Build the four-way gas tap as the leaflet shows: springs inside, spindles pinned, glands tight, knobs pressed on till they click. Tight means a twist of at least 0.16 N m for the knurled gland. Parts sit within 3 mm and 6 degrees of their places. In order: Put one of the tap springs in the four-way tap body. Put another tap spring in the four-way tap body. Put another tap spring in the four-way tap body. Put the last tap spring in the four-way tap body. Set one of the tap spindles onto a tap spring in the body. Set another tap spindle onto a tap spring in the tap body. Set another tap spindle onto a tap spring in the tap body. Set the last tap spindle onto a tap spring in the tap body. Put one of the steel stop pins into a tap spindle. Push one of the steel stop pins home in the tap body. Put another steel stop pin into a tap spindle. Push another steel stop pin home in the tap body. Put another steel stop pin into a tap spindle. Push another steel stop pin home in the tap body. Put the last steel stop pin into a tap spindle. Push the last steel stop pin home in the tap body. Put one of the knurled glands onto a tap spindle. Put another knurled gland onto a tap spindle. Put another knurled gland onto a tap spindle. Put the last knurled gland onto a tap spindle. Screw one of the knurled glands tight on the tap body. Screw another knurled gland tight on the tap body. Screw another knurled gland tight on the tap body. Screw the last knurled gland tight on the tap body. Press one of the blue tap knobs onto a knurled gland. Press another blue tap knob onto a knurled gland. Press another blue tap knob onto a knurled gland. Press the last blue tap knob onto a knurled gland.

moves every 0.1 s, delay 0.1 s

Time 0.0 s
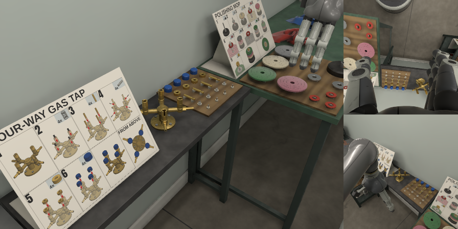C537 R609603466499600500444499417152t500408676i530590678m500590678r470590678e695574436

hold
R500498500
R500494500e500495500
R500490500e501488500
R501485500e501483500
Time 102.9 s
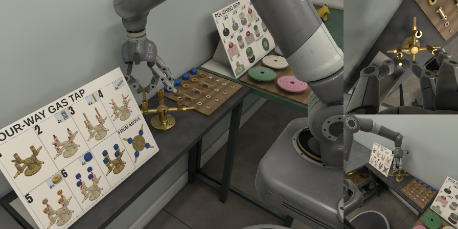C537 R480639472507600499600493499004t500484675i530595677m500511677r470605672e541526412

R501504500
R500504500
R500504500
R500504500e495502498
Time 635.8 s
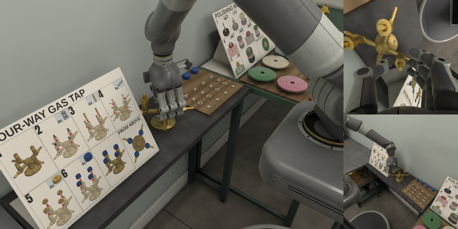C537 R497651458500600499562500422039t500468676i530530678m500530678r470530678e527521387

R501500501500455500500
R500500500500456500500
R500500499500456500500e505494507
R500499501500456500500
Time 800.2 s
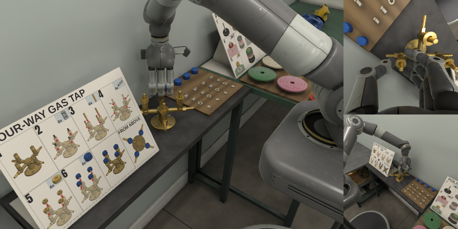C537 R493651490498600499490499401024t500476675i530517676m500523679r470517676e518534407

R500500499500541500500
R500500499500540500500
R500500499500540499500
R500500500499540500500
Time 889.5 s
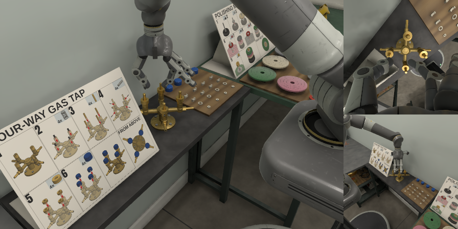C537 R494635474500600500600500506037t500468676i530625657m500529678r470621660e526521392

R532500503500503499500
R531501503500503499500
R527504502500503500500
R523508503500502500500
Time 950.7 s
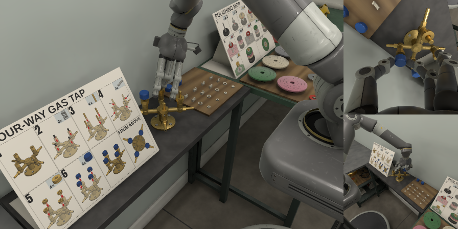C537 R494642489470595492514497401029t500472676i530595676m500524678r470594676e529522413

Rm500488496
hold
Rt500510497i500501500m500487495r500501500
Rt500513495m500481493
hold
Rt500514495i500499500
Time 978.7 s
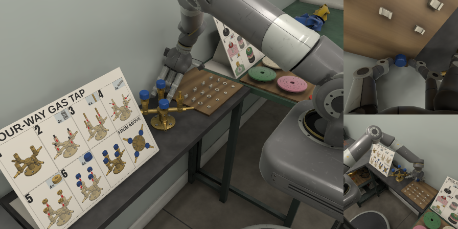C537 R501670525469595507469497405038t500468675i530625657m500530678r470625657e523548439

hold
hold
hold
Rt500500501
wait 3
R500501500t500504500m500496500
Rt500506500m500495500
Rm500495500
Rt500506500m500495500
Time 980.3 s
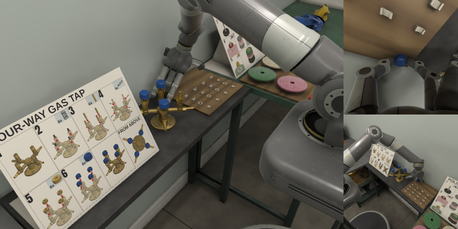C537 R501670525469595507469497405029t500472676i530621660m500524678r470621660e523548439

Ri500492506r500492506
Ri500492506r500492505
Ri500492505r500492505
Ri500492505r500492505
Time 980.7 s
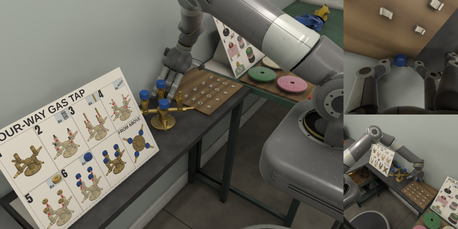C537 R501670525469595507469497405029t500472676i530612667m500524678r470611667e523548439

Ri500492505r500492505
Ri500492505r500492505
Ri500492504r500492504
R500499499i500495502r500492504
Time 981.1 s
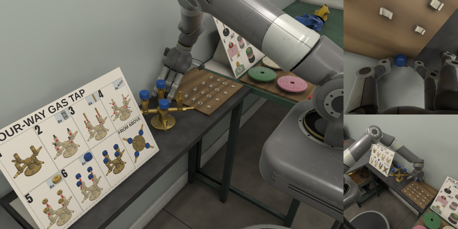C537 R501670525469595507469497405029t500472676i530602673m500524678r470602673e523548439

R500497500
R501494502t500509497i500496502m500490497r500496502
R502492503t500506498m500494498
R504490505t500505499i500501500m500495499r500503499
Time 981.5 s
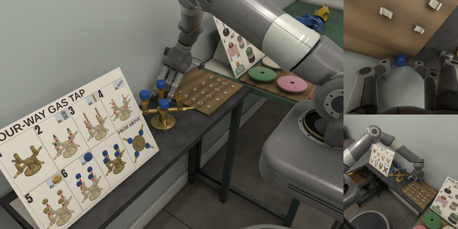C537 R501668525469595507469497405029t500473676i530597675m500525678r470595676e524546439

R507487507i500505497r500506497
R510480509i500507496r500507496
R512473511500499500500t500504499i500506497m500493498r500506497
R514470506500497500500
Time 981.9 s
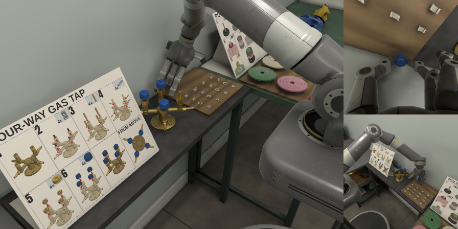C537 R505661529469595507469497405030t500473676i530601673m500526678r470601673e527542440

R514470500500496500500
R514470495500495500500
R514471492500495500500t500505499m500492498
R513472491500494499500
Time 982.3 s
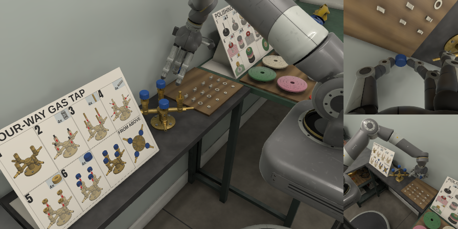C537 R511647528468595505476497403030t500473676i530604672m500526678r470604672e532533437

R512473490499494499500t500505498i500499500m500491497r500498501
R509476486499493500500t500507498i500497501m500490497r500497502
R507481481500492500500i500496502m500488497r500496502
R503487476500491499500t500508497i500494503m500487496r500496502
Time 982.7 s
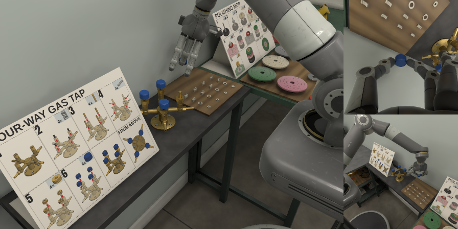C537 R516636523468595502485497401029t500473676i530602673m500525678r470602673e536525432

R499492471499490499500t500509497i500494503m500486496
R497495468499490500500r500496501
R496496467500490500500i500497501r500496501
R496496467500490500500t500507498m500488497r500496502
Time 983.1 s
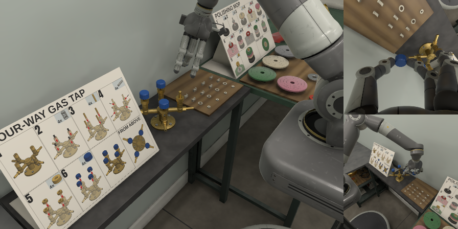C537 R516633509469595497501498400028t500473676i530596676m500525678r470597675e538518423

R496497467499490500500t500508498m500487496r500498501e502490481
R496497467499489500500t500509497m500486495
R495496466499489499500t500507498m500488496
R495498466499491499500t500508498m500487496
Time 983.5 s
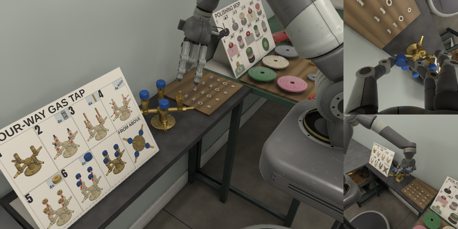C537 R514631494469595493517498401028t500473676i530595676m500525678r470594676e540513414

R495501467500493500500m500489497
R496504471500495500500t500505499m500493498
R497506476t500504499i500504499m500494499r500504498
R498506482i500506497m500494498r500507497
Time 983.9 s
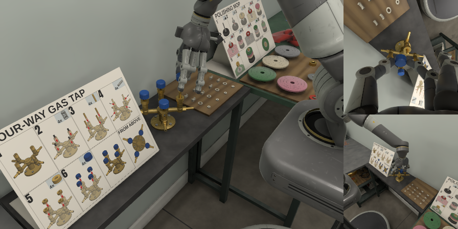C537 R512632480471595490526498404029t500473676i530595676m500525678r470594676e543509406

R499505487i500507497r500508496
R500502493i500506497r500506497
R500501498499500500500
Rr500503499
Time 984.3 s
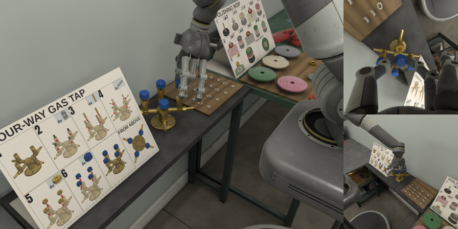C537 R512634475471595490526498404029t500473676i530603673m500525678r470602673e544508405

R500500501
hold
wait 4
Rt500505498i500502499m500492498r500501499
R500501501t500508497i500499500m500488496r500499500
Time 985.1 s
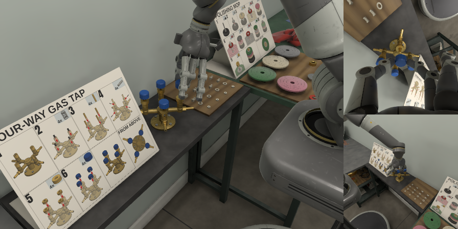C537 R512634476471595489526497404029t500473676i530604672m500525678r470605672e543508405

R500503502i500496502m500487496r500497501
R500505502r500494503
R500505501i500494503r500493504
R500505500
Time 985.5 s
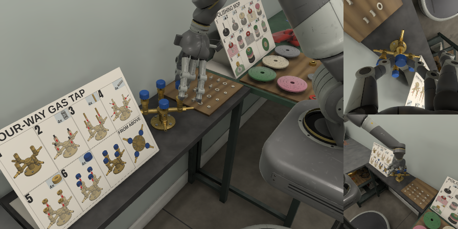C537 R511636476471595489526497404029t500473676i530600674m500525678r470600674e542509406

R500505499i500495502r500495502
R500504500
R500503500
R500503500
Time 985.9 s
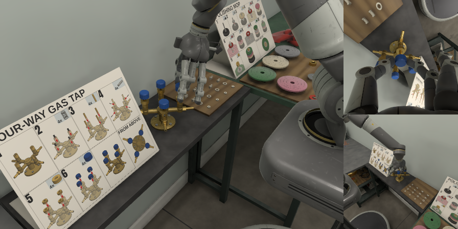C537 R511638476471595489526497404029t500473676i530595676m500525678r470595676e541510407

R500503500
R500503500
R500502500
R500502500
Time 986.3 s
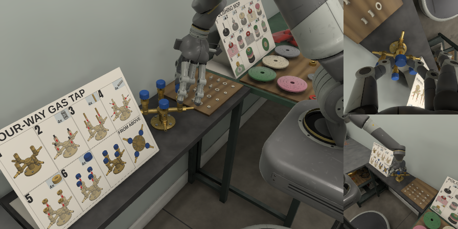C537 R511639476471595489526497404029t500473676i530595676m500525678r470595676e541511407

R500502500
R500502500
R501502500
R501502500
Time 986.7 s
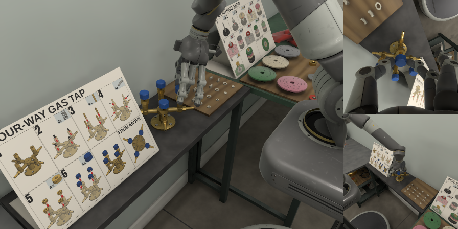C537 R511640476471595489526497404029t500473676i530595676m500525678r470595676e540511408

R500502500
R500502500
R500502500
R500502500
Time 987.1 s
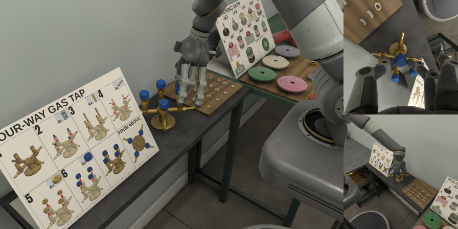C537 R512641476471595489526497404029t500473676i530595676m500525678r470595676e540511408

R500502500
R500502500
hold
R500501500
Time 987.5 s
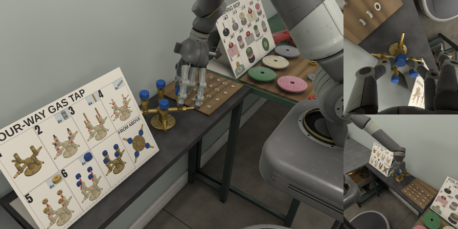C537 R511642476471595489526497404029t500473676i530595676m500525678r470595676e539512409

R500502500
hold
R500501500
R500502500
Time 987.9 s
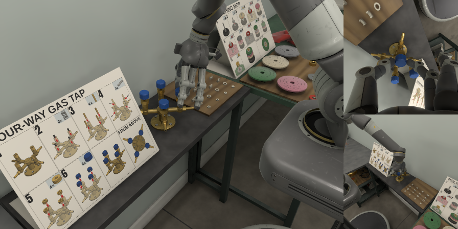C537 R511642476471595489526497404029t500473676i530595676m500525678r470595676e539512409

hold
R500500500t500508498m500486496
Rt500509498m500484495
hold
Rm500485495
Rt500510497
hold
Rt500508498i500499501m500488496r500499500
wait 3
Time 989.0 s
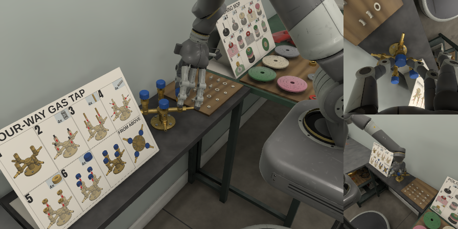C537 R512642476471595489526497404028t500473676i530594677m500525678r470594676e539512409

hold
R500499500
Rt500509497m500486495r500501500
R500498500
Rt500511496m500483494
R500498500t500513496m500481493
Rt500515495m500478492
Rt500516494m500475490
Rt500518493m500472488
Rt500519493m500471488
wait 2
R500499500t500527489i500501499m500460480r500501500
R500500500t500522491m500467485
Rt500507498i500501500m500488497r500499500
Rt500499500i500500501m500501500r500499500
Rt500497500i500499501m500502500
Rt500496500m500503500
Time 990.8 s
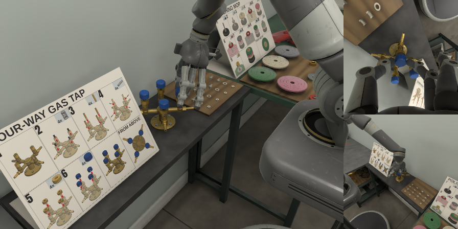C537 R512642476471595489526497404030t500473676i530596677m500526678r470594676e539512409

Rt500496500m500503500
Rm500503500
Ri500509495r500509496
Ri500516491r500516491
Rt500499500i500517490m500501500r500517491
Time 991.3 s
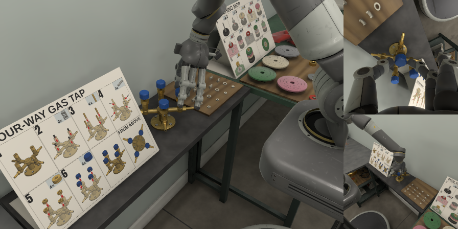C537 R511642476471595489526497404038t500468676i530601673m500530678r470602673e539512409

Ri500518488r500516490
Ri500515489r500513491
Ri500512491r500511491
Ri500508494r500508493
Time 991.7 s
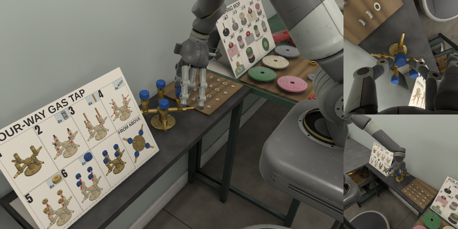C537 R511642476471595489526497404039t500468676i530620660m500530678r470619661e539512409

hold
R500499500r500503498
R500494500
R500486500t500498500m500502500
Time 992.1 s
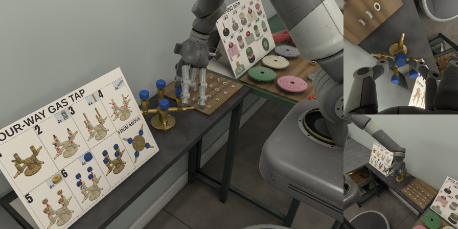C537 R511641476471595489526497404039t500468676i530624658m500530678r470625656e540512408

R501478500i500501499
R503473500t500496500m500504500
R508474502t500492500m500508500
R514478504t500496500m500503500
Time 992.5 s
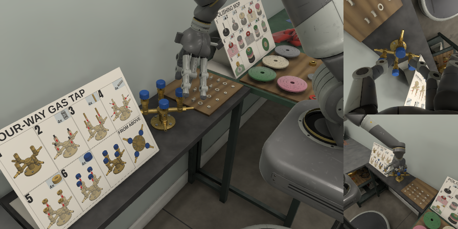C537 R513631476471595489526497404047t500464676i530623658m500534678r470625657e546506405

R521483505t500490500i500502498m500510500
R525486506t500497500m500503500
R526486506t500489500m500511500
R525485506t500497500m500503500
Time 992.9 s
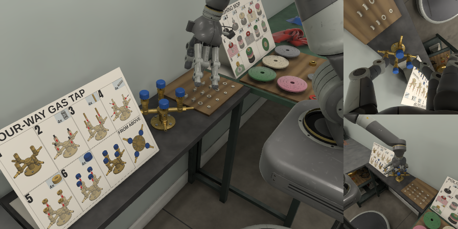C537 R524623479470595489526497404061t500457676i530623659m500541678r470625657e553502405

R522487505t500489500m500510500
R518490504t500496500m500503500
R513492503t500489500m500510500
R510494502t500483500m500516500
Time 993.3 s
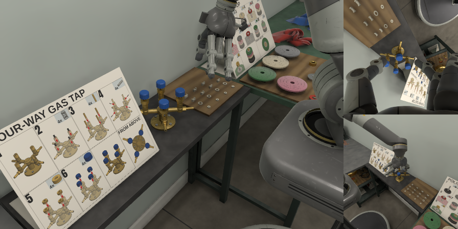C537 R532618481470595489526497404076t500450676i530623659m500549678r470625657e559500405

Rt500476500m500523500
Rt500480500m500522500
R500500500t500484499m500514499
hold
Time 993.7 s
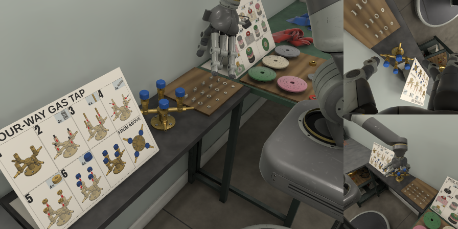C537 R533618481471595489526497404123t500427676i530623659m500573679r470625657e559500405

hold
Rt500498500
hold
hold
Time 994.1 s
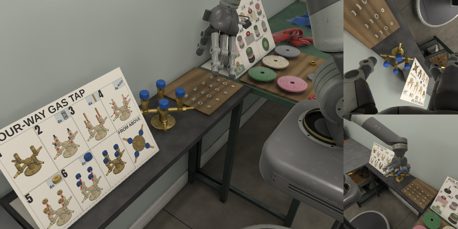C537 R533618481471595489526497404129t500423676i530623659m500575678r470625657e559500405

hold
hold
hold
hold
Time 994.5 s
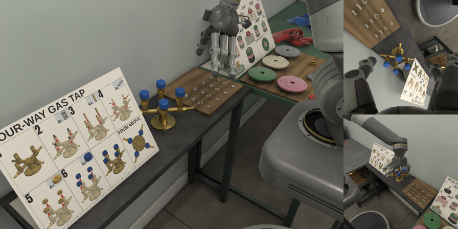C537 R533618481471595489526497404130t500422676i530623659m500575678r470625657e559500405

hold
hold
hold
hold
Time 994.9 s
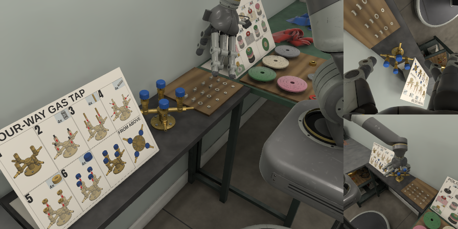C537 R533618481471595489526497404130t500422676i530623659m500575678r470625657e559500405

done
